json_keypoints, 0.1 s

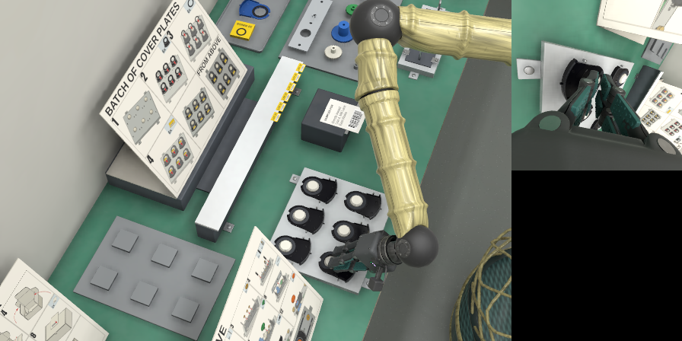R 676 88 50, 61 -28 -74, 67 -31 67, 8. Base. Camera 828 912 1716, 2 -54 -84, -100 3 -4
{"arm": {"points": [602.3, 120.8, 139.0, 666.7, 91.9, 40.9, 685.4, 83.2, 59.8]}, "base": [0.0, 0.0, 0.000]}

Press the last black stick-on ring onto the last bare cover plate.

{"arm": {"points": [615.0, 115.0, 144.9, 664.2, 93.1, 36.7, 686.1, 82.9, 52.6]}}
